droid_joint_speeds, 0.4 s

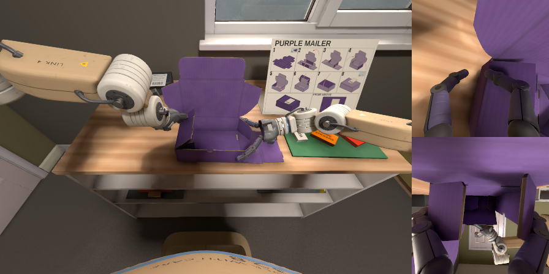R joints 78 42 -99 79 -19 43 -34, 463 -105 47, 2 93 -37, -100 2 1, 126, tips 0 -94 133, 0 93 134. L joints 106 15 -105 107 -72 -31 -69, 505 114 81, 63 -7 -77, 23 -94 27, 30, tips 0 16 141, 0 -31 147. Torso joints 388. Base. Head 0 50. Camera 108 -1 473, 64 0 -77, 0 -100 0

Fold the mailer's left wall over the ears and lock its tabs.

[-0.01, 0.05, 0.00, -0.01, 0.00, 0.04, -0.01, 0.00, 0.000, 0.000, 0.000, 0.000, 0.000, 0.000, 0.09, 0.04, -0.01, 0.04, -0.04, 0.00, 0.05, 0.63, 0.000, -0.039, 0.001, 0.000, 0.007, 0.000, -0.002, 0.000, 0.000, 0.000, 0.00, 0.00]
